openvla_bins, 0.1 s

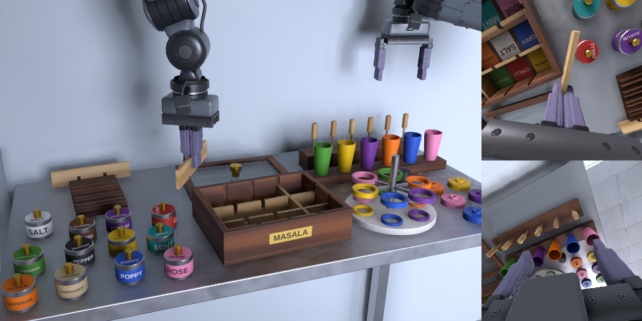R 375 -203 1210, 0 93 37, 100 -3 8, 94. L -91 -2 971, 0 93 37, -97 -9 21, 5. Base. Camera 479, 0 -93 -37

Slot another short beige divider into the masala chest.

128 128 128 128 128 128 255 143 130 123 128 115 122 0 128 128 128
